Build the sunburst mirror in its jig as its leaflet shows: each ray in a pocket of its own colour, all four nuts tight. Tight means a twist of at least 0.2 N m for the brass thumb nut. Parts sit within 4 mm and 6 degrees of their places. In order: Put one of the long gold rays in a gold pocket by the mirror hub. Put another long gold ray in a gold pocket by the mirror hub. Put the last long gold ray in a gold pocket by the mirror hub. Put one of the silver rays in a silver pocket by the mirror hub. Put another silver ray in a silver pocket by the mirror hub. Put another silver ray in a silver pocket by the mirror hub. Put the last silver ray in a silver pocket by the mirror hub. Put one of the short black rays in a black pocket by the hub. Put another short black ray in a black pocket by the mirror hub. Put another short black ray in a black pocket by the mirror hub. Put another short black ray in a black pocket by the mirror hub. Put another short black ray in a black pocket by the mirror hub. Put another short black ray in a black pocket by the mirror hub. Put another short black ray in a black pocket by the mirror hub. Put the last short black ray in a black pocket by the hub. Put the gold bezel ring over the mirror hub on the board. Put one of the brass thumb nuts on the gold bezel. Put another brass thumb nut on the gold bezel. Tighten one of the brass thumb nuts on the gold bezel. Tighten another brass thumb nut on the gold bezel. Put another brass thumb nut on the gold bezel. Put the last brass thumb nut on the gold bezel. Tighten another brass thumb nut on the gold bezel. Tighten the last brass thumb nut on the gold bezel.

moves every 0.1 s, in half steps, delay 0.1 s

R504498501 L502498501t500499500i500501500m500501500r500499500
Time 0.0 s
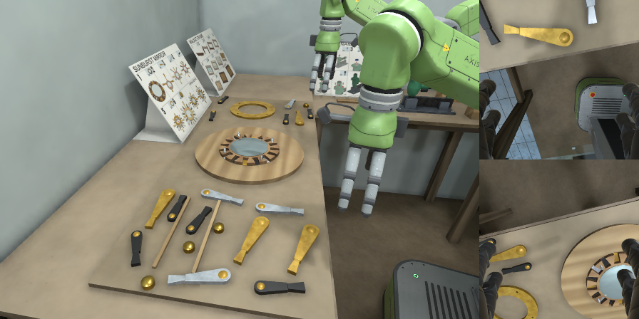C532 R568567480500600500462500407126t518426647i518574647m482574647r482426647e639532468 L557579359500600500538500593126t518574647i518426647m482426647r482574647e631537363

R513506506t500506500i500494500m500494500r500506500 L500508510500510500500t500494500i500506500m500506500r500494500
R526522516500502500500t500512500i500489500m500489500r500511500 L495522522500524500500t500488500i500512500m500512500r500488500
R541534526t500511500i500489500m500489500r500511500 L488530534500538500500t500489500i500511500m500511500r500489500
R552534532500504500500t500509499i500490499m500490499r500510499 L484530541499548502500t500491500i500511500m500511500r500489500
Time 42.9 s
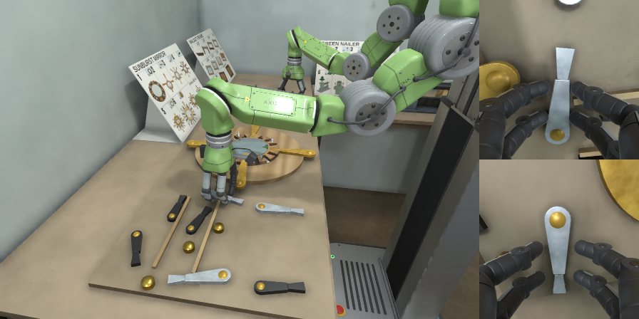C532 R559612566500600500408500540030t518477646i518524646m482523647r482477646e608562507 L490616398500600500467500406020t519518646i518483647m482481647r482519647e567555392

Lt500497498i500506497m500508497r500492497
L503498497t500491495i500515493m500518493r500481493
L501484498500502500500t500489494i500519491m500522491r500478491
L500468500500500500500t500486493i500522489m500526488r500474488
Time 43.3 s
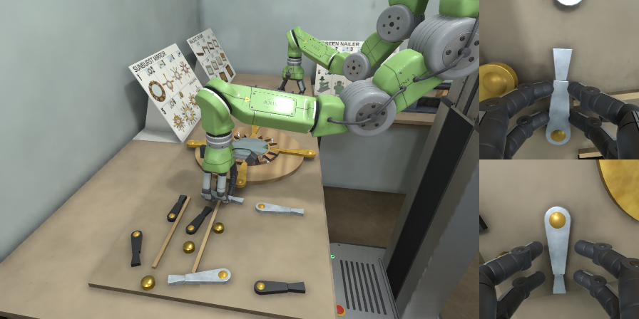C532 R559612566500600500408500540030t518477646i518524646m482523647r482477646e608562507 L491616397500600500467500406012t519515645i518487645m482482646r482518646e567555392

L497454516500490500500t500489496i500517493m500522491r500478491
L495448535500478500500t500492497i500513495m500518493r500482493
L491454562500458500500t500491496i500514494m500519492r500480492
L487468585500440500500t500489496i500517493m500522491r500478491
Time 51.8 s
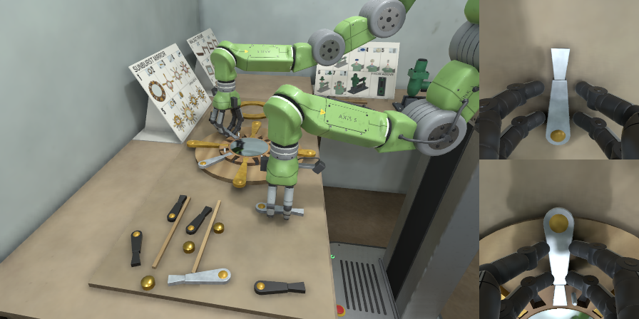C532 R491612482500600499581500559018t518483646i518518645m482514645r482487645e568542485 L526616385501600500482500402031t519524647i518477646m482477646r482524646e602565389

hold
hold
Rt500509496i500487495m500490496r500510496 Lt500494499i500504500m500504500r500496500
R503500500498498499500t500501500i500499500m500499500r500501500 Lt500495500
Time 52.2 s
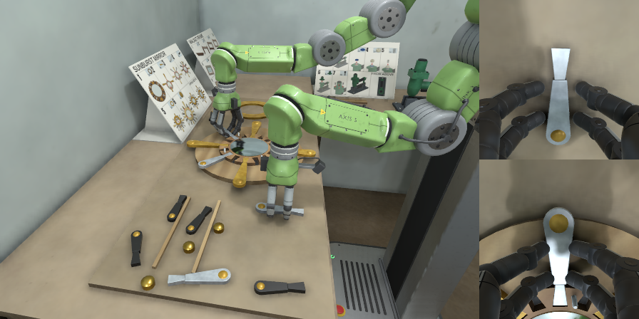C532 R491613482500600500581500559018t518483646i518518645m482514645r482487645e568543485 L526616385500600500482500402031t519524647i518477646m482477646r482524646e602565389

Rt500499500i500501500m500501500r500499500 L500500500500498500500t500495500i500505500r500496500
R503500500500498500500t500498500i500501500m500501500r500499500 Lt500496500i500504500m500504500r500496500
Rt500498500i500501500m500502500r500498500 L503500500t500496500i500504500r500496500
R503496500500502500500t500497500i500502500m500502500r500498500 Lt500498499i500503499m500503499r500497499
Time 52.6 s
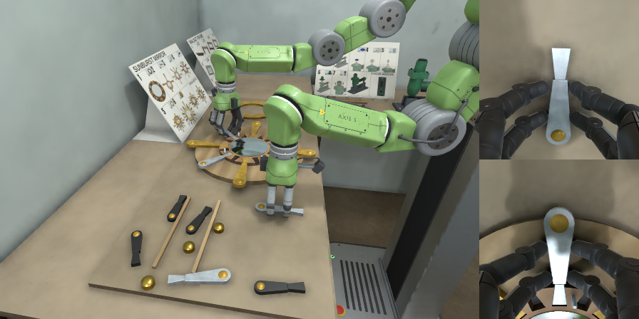C532 R491613482500600500580500560023t518481646i518520646m482516646r482484646e568542485 L526616385501600500483500401018t519517646i518482646m482481646r482520646e602564389

R502484501t500497500i500503500m500503500r500497500 L503500500t500492496i500512495m500513495r500487495
R503468503500504500500m500504500r500497500 L502498501t500486494i500521491m500522491r500478491
R515456510500514500500i500501500m500505500r500496500 L502484501t500485493i500522490m500525489r500475489
R533454519500528500500r500496501 L503466503500504500500
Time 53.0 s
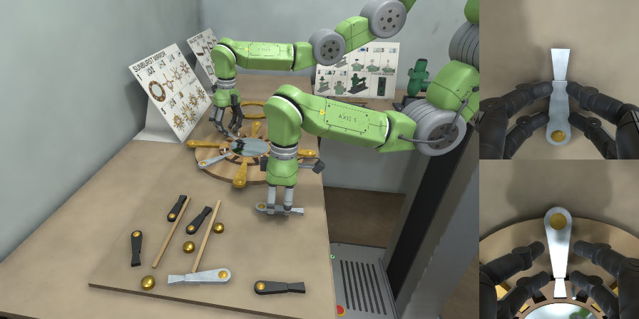C532 R492609482500600500582500557028t518478646i518523646m482519646r482481646e569542485 L526616385501600500483500401011t519514645i518486645m482482646r482518646e602565389

R556470535500550500500t500499501i500501501m500503501 L504452514500514500500t500491497i500513495m500516494r500483494
R580488550500570500500r500498501 L506448533500526500500
R600500564500590497500r500498500 L509456559500544500500t500489495i500515493m500519492r500481492
R612500571500604497500 L510470583500560500500t500487494i500518492m500521491r500478490
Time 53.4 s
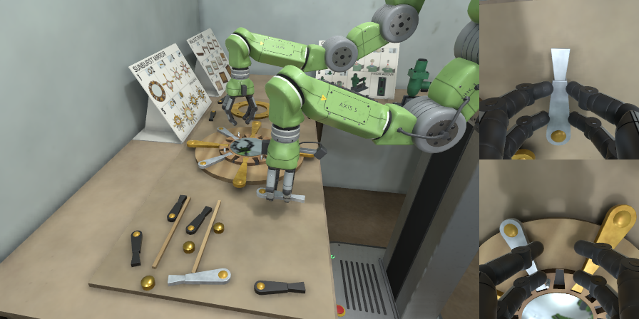C532 R504603490499600500598501521031t518477647i518524647m482523647r482478647e580548487 L527607390500600500470500405012t519514646i518486645m482483646r482518646e602563389

R617502575500608497500r500499500 L511484604501578498500t500486493i500520490m500524489r500475489
R618502573500610497500 L511494617501588498500r500476489
R618502573500610497500 L512498621503592500500
R618502573500610497500 L514500622503594500500
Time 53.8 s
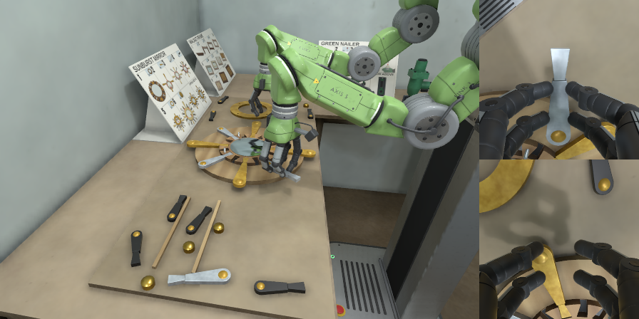C532 R528603505498600499584501446031t518477647i518524647m482523647r482476646e601556491 L529604412500600499423500436011t519513645i518486645m482483645r482518646e600562391

R618502573501610496500 L514500622503594500500
R620502574501610496500 L516500624503594500500
R620502574500610497500 L514498625503594500500
R617502572500610497500 L513498624503594500500
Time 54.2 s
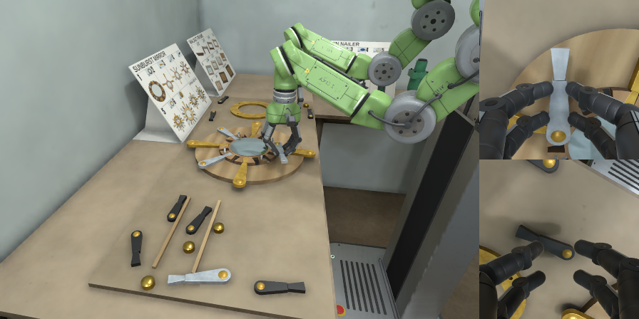C532 R553604521499600499521500402031t518477647i518524647m482523647r482476647e619559489 L532604438500600499400500499011t519513645i518486645m482483645r482518646e595562397

R602500562500610497500 L514500622503592500500
R583502550501610496500 L514500619503590500500
R559502535501610496500 L511498604502580501500
R536502522500610497500 L509500584502566501500
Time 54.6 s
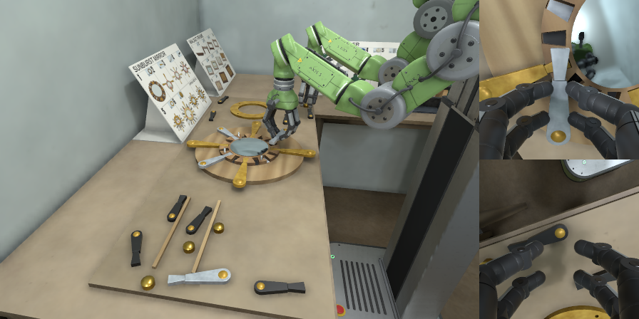C532 R572604533499600500445499417031t518477647i518524647m482523647r482476647e628561483 L535604463500600499420501561011t519513645i518486645m482483645r482518646e587560409

R518506510500610497500 L507512558503546500500
R507512501501606498500 L503524534503528500500
R503524497501592498500 L501526514
R501532498500576500500 L502518501502504501500
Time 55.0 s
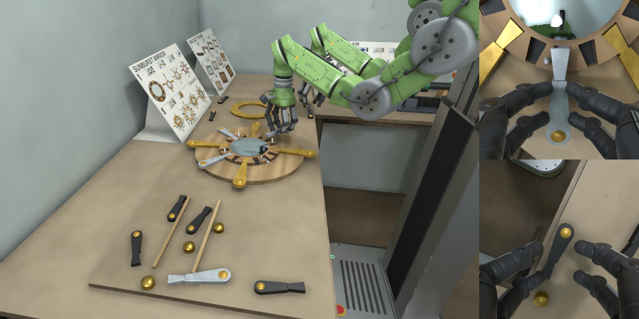C532 R576606535500600500402500479031t518477647i518524647m482523647r482476647e628563482 L536607475500600499442501581011t519513645i518486645m482483645r482518646e584558417

R501528498500554500500 L503508497t500489495i500516493m500520491r500479491
R501518498500532500500 Lt500492497i500512496m500516494r500483494
R501510498500514500500 L501500498
Li500513495
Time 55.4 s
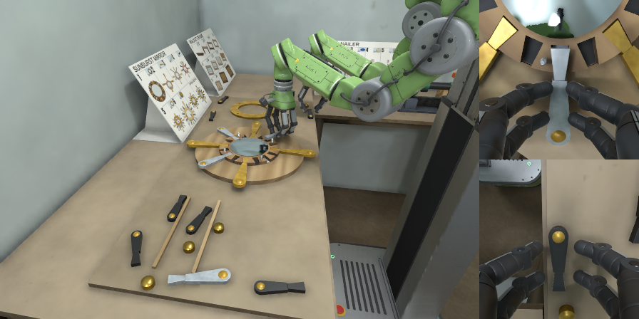C532 R575611535500600500401500513031t518477647i518524647m482523647r482476647e629566482 L536609475500600500443500582012t519514645i518486645m482482646r482518646e585559416

Lr500483493
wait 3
R501498496 L501498496
hold
R501498496
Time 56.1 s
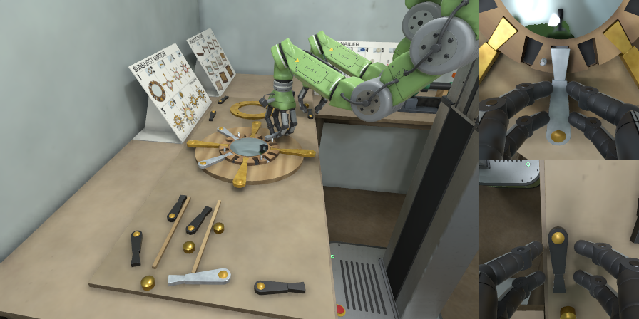C532 R575612535500600500401500514031t518477647i518524647m482523647r482476647e629566482 L536609475500600500443500582012t519514645i518486645m482482646r482518646e585559416

hold
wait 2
L501500498
L501502498
L501504498
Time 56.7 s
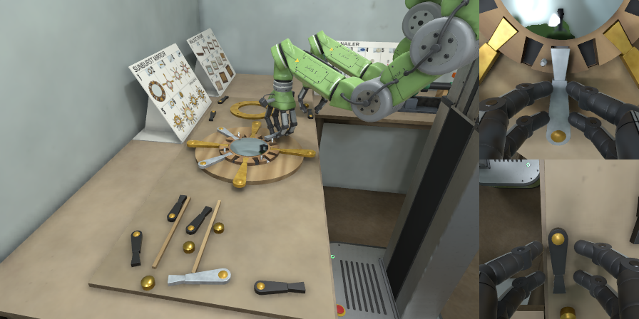C532 R575612534500600500401500514031t518477647i518524647m482523647r482476647e629566482 L536609475500600500443500582012t519514645i518486645m482482646r482518646e585559416

L501508498
L501510498
L503512497
L503510497
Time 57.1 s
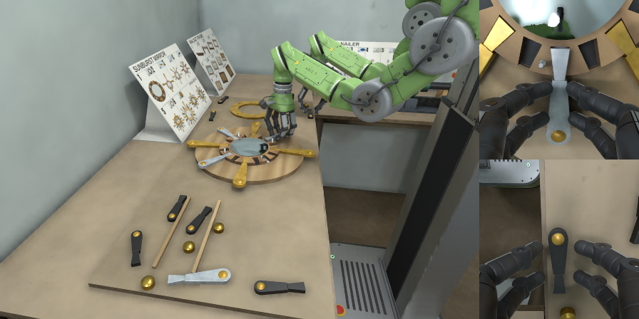C532 R575612534500600500401500514031t518477647i518524647m482523647r482476647e629566482 L536611475500600500442500582012t519514645i518486645m482482646r482518646e585559416

L503508497
hold
L501500498
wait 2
Lt500496498i500507498m500509497r500491497
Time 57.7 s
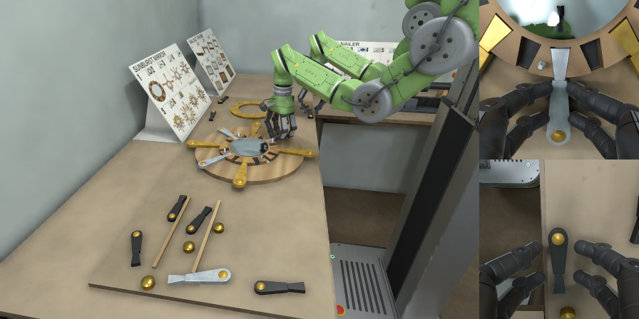C532 R575612535500600500401500514031t518477647i518524647m482523647r482476647e629566482 L536613475500600500443500582012t519514645i518486645m482482646r482518646e585559416

Lt500501500i500501500m500501500r500499500
L501498498500498500500i500499500m500499500r500501500
Lt500501500i500498500m500499500r500501500
Lt500502500i500498500m500498500r500502500
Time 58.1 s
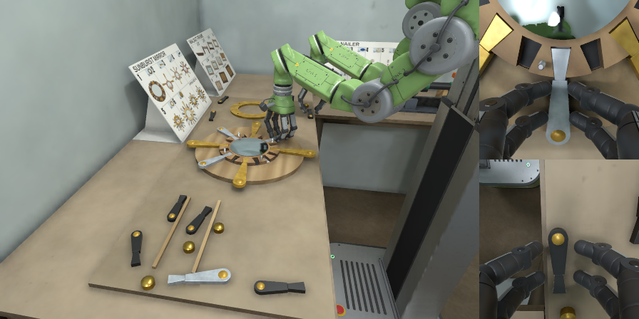C532 R575612534500600500401500514031t518477647i518524647m482523647r482476647e629566482 L536613475500600500442500581015t519516646i518484646m482480646r482519646e585559416

L501496498t500503500i500497500m500498500r500503500
L501484498502502501500t500506500i500494500m500494500r500506500
L501470496t500506500i500494500m500496500r500504500
L497458482500494500500t500505500m500498500r500502500
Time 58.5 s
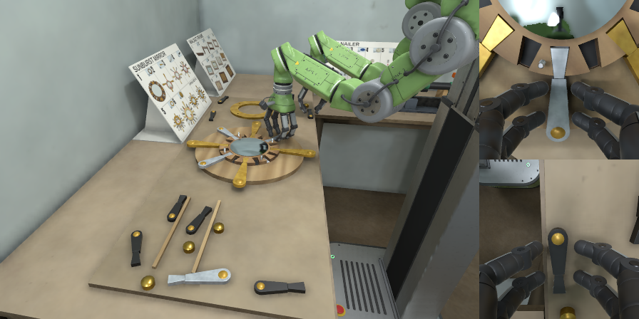C532 R575612535500600500401500514031t518477647i518524647m482523647r482476647e629566482 L536611475500600500442499582025t519521646i518480646m482477646r482524646e585559416

L489454466500482500500t500502501i500497501
Re500498500 L481470441501468498500t500501501e499510476
L476490419500456497500
L470500398498446499500
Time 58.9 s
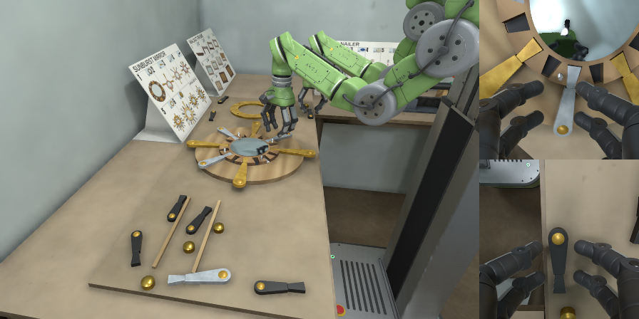C532 R575612535500600499401500514031t518477647i518524647m482523647r482476647e629566482 L533604466500600501430499571032t519524647i518476647m482476646r482525646e585560413

L464500386498438499500
L462500379498434499500
L462500379498434499500
L462500379499434502500
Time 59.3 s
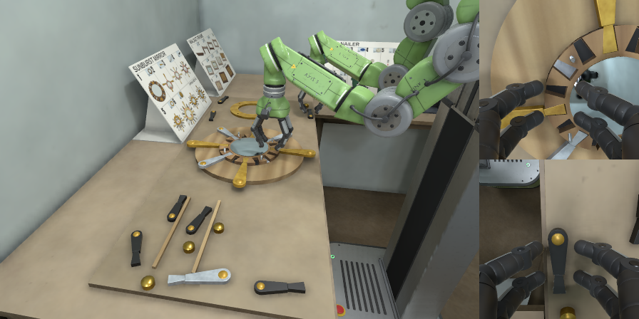C532 R575612534500600500401500514031t518477647i518524647m482523647r482476647e629565482 L525604442501600501406500534032t519524647i518476647m482476646r482525646e587562403

L462500379497434500500
L462500379497434500500
L460500378497434500500
L460500378497434500500
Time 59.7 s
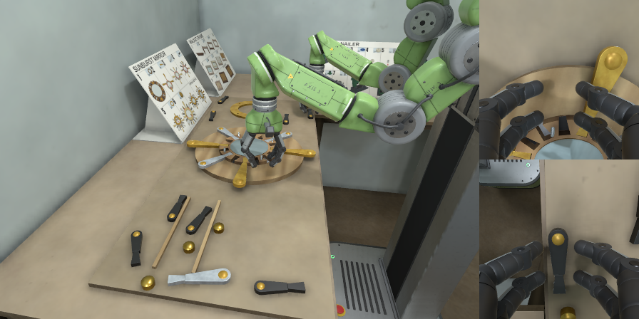C532 R575612534500600500401500514031t518477647i518524647m482523647r482476647e629565482 L516604417500600501401501486032t519524647i518476647m482476646r482525646e587562396

L462498379499434502500
Re500498500 L462500379499434502500e472500474
L462500379497434500500
L460498378497434500500
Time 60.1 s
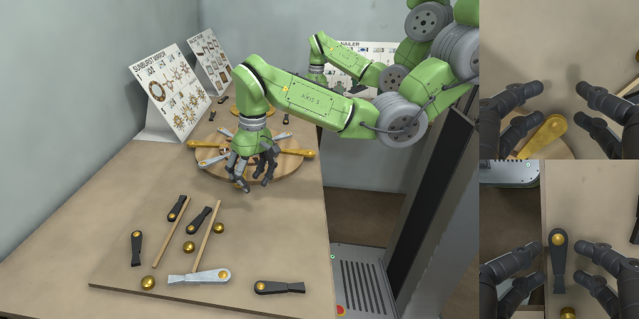C532 R575612534500600500401500514031t518477647i518524647m482523647r482476647e629565482 L508604392500600501418501442032t519524647i518476647m482476646r482525646e583561390

L462498379497434500500
L462498379497434500500
L461500380499434502500
L459504379499432502500
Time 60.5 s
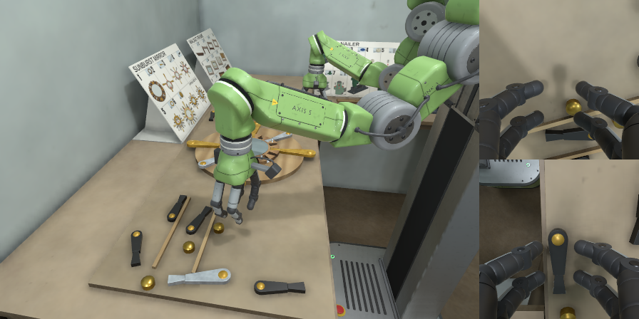C532 R575612534500600500401500514031t518477647i518524647m482523647r482476647e629565482 L500604367501600501454501411032t519524647i518476647m482476646r482525646e574558383

L461512380497434500500
L466524395497444500500
L473532416497454503500
L483528442497468503500
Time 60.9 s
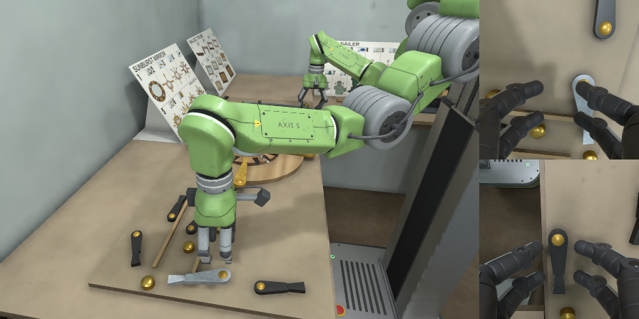C532 R575612534500600500401500514031t518477647i518524647m482523647r482476647e629565482 L492608344501600502497502400032t519524647i518476647m482476646r482525646e564552372

L489516466496480502500
L496506486
hold
hold
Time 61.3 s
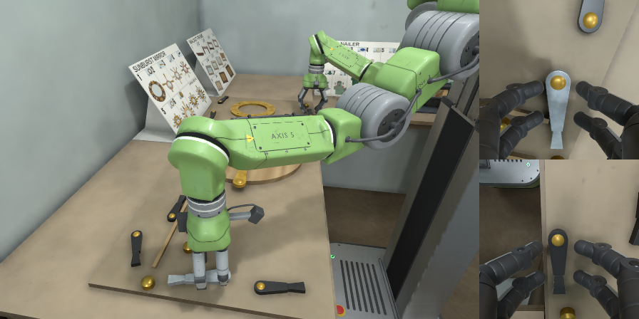C532 R575611534500600500401500514031t518477647i518524647m482523647r482476647e629565482 L490612337501600500509500400032t519524647i518476647m482476646r482525646e560549368

hold
hold
L500500500
L502502501t500502500i500498500m500498500r500501500
L502508501
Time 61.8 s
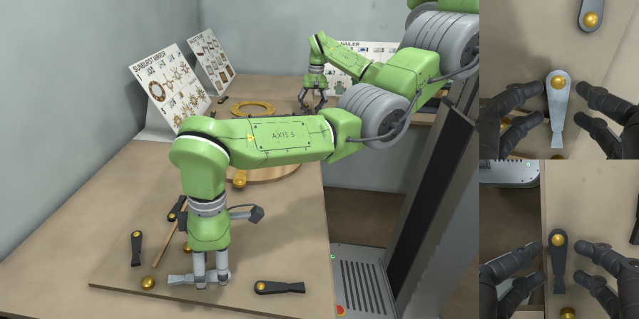C532 R575612534500600500401500514031t518477647i518524647m482523647r482476647e629565482 L490612337500600500509500400032t519524647i518476647m482476646r482525646e560550368

L500514503502498501500m500499500
L500516503
L502514501
L502510501
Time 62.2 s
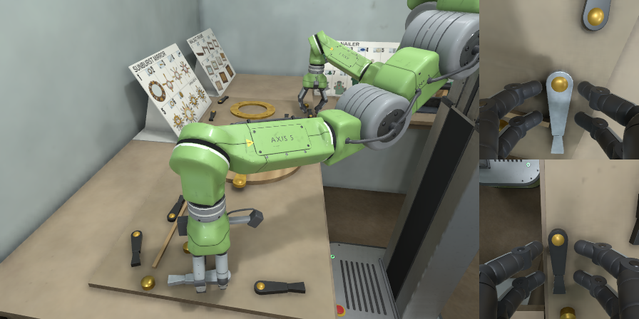C532 R575612534500600500401500514031t518477647i518524647m482523647r482476647e629565482 L489615338500600501510501401036t519526647i518474647m482474646r482525646e560550368

L502504501
hold
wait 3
L503500503t499499500
hold
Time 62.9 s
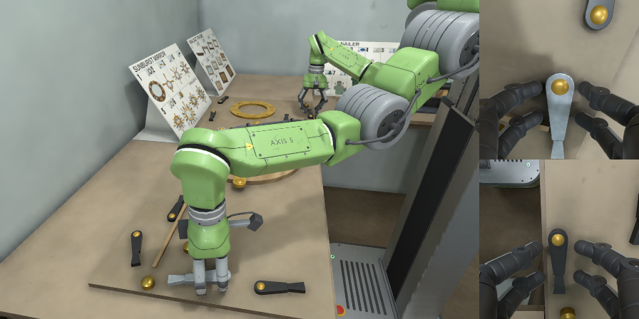C532 R575612534500600500401500514031t518477647i518524647m482523647r482476647e629565482 L489616338500600501510501401036t519526647i518474647m482474646r482525646e560550368

hold
hold
Lt500494500i500506500m500505500r500495500
Lt500489500i500511500m500511500r500490500
L502500501500498500500t500496499i500507499m500506499r500494499
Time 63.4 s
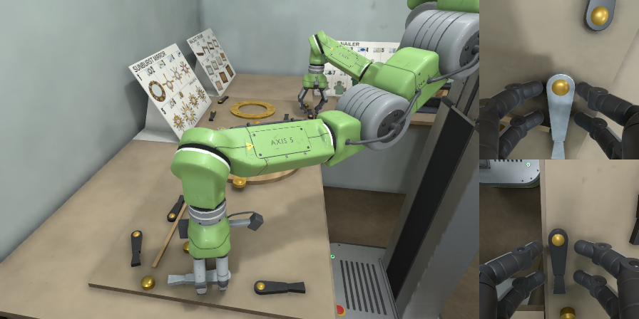C532 R575612534500600500401500514031t518477647i518524647m482523647r482476647e629565482 L489616338500600501510501401030t518523647i518477647m482477646r482523646e560550368

Lt501490496i500516494m500515495r500485495
Lt501483492i500525488m500521490r500479490
Lt500482493i500525489m500520491r500479491
hold
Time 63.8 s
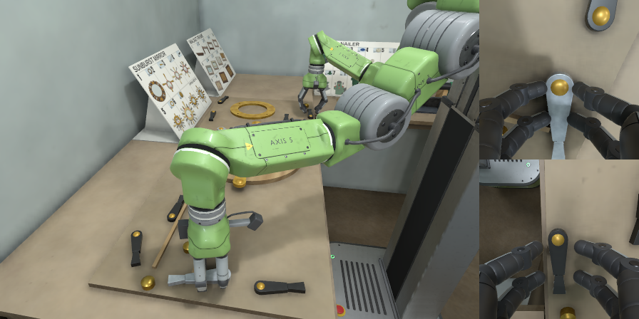C532 R575612534500600500401500514031t518477647i518524647m482523647r482476647e629565482 L489616338500600501511501401024t519520646i518480646m482484645r482517645e560550368

L502496501
L502484501t500486494i500521492m500515494r500484494
L503468503499504502500t500488496i500517494m500511496r500488496
L509454515500508500500
L518448532500512500500t500487495i500518493m500512495r500486494
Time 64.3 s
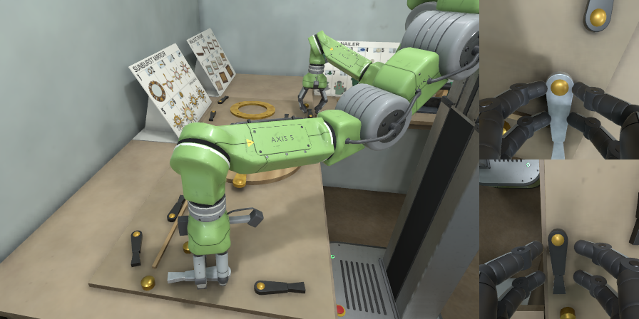C532 R575612534500600500401500514031t518477647i518524647m482523647r482476647e629565482 L489613338500600500510500400024t518520646i518480646m482484645r482517645e561550369

L529454560500520500500t500485494i500521492m500515494r500483493
L541468582500528500500t500483493i500523490m500517493r500481492
L550484603501534498500t500482493i500525490m500519492r500480492
L555494617501540498500
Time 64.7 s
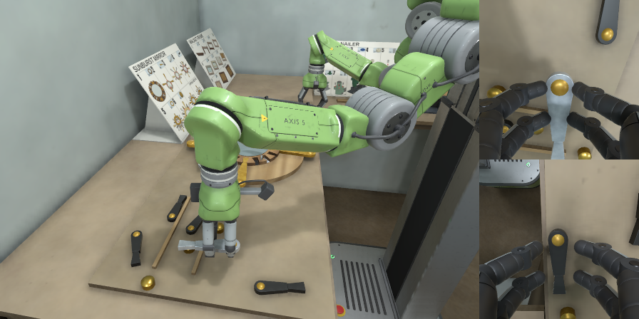C532 R575611534500600500401500514031t518477647i518524647m482523647r482476647e629565482 L495605349499600500496500400024t518520646i518480646m482484645r482516645e567554375

L558500622501542498500t500483493
L560500623501542498500
L560500623501542498500
L560502623503542497500
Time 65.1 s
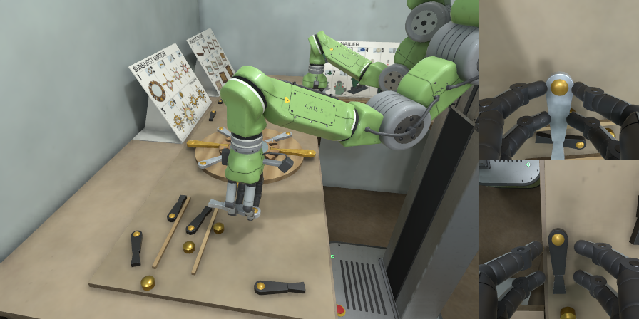C532 R575612534500600500401500514031t518477647i518524647m482523647r482476647e629565482 L506604374499600499468499405024t518520646i518480646m482484645r482516645e581559385

L560502623503544497500
L560500623501544498500
L560500623501542498500
L558502619501542498500
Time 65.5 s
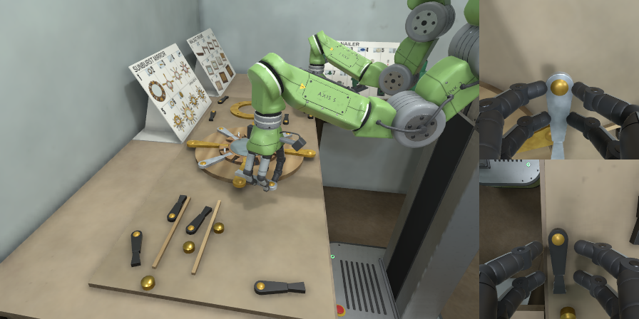C532 R575612534500600500401500514031t518477647i518524647m482523647r482476647e629565482 L519604399499600499441499419024t518520646i518480646m482484645r482516645e593561391

L551500606503536497500
L543502587504530498500
L530514561503522500500
L519528536503514500500
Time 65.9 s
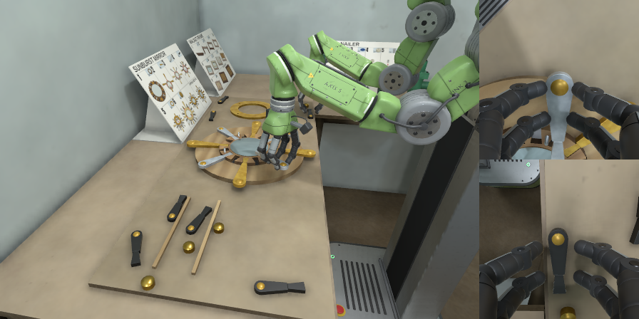C532 R575612534500600500401500514031t518477647i518524647m482523647r482476647e629565482 L529604421500600499422499437024t518520646i518480646m482484645r482516645e598561393

L509526518t500485494i500521491m500515494r500485493
L505520504t500487495i500519493m500512496r500487495
Lt500488496i500517494m500511497r500488496
L501502498m500511496
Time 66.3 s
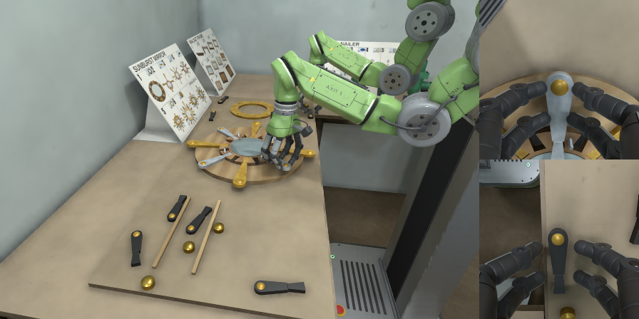C532 R575612534500600500401500514031t518477647i518524647m482523647r482476647e629565482 L531609426500600500418500442024t518520646i518480646m482484645r482516645e599562393

hold
hold
R503504500500502500500i500499500m500499500r500501500 L501500498
R503512500 L503502497
